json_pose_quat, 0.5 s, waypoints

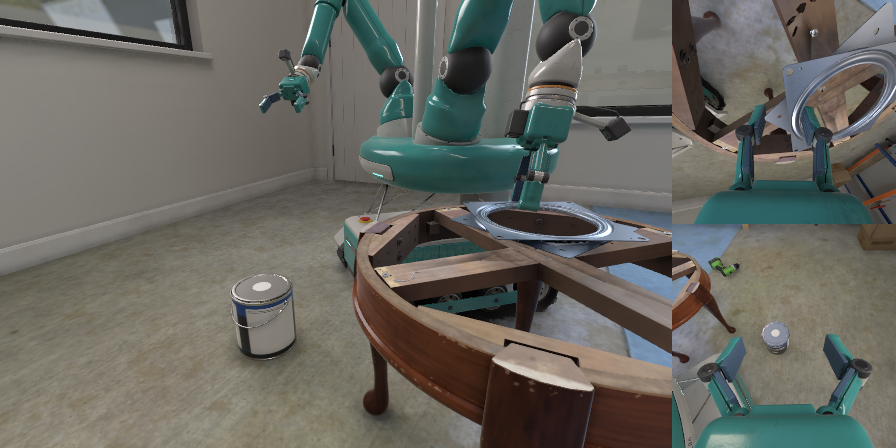R 455 -53 570, 50 70 -52, 82 -57 1, 96. L 139 510 427, 25 14 -96, 45 86 25, 46. Camera 520 935 566, -20 -93 -32, -97 22 -3
{"right": {"position": [0.455, -0.053, 0.570], "rotation": [0.223, -0.771, -0.405, -0.438], "gripper": 0.096}, "left": {"position": [0.139, 0.510, 0.427], "rotation": [0.104, 0.248, 0.958, 0.102], "gripper": 0.046}}

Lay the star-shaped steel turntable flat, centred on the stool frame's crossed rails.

{"left": {"position": [0.141, 0.509, 0.396], "rotation": [0.105, 0.253, 0.956, 0.105], "gripper": 0.035}}
